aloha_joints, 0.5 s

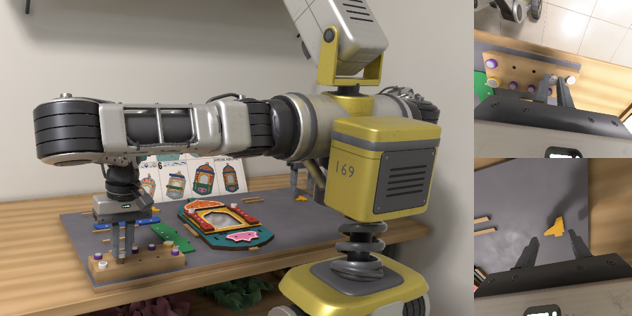R joints 95 47 -116 81 -83 68 32, 504 -297 62, 0 0 -100, 0 -100 0, 58. L joints 69 100 -92 134 76 -72 36, 249 378 72, 0 1 -100, 0 100 1, 16. Torso joints 433. Base. Camera -610 630 509, 83 -50 -25, -50 -86 7
[1.211, 1.751, -1.610, 2.335, 1.332, -1.254, 0.620, 0.14, 1.652, 0.812, -2.025, 1.418, -1.446, 1.189, 0.564, 0.53, 0.433, 0.000, 0.000, 0.000]

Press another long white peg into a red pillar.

[1.355, 1.507, -1.535, 2.363, 1.431, -1.465, 0.860, 0.00, 1.650, 0.812, -2.026, 1.417, -1.446, 1.187, 0.563, 0.53, 0.433, 0.000, 0.000, 0.000]
